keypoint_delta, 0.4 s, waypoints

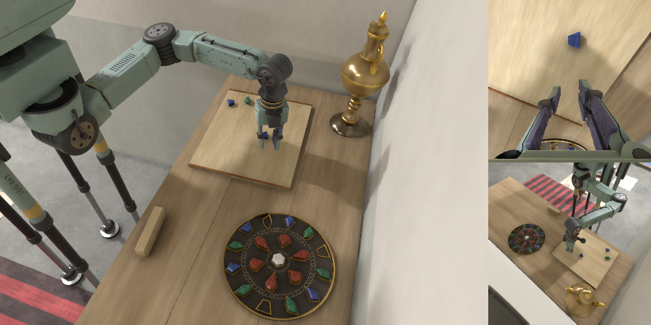R 77 716 694, 0 100 0, 99 0 17, 32. Base. Camera 794, 0 76 65, 100 0 0

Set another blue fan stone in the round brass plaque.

R494516577499500500499500499
